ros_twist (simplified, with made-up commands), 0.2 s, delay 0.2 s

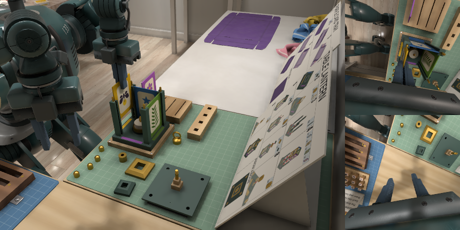R 376 -276 201, 0 0 -100, 82 58 0, 45. L 331 3 171, 0 0 -100, 100 -1 0, 2. Base. Camera 761 -589 563, -35 74 -57, 91 41 -3

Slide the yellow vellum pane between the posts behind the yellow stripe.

right_twist: {linear: {x: 0.000, y: 0.000, z: 0.000}, angular: {x: 0.00, y: 0.00, z: 0.00}}
right_gripper: {position: 0.045}
left_twist: {linear: {x: 0.000, y: -0.001, z: -0.066}, angular: {x: 0.00, y: 0.00, z: 0.00}}
left_gripper: {position: 0.004}
cmd_vel: {linear: {x: 0.000, y: 0.000}, angular: {z: 0.00}}
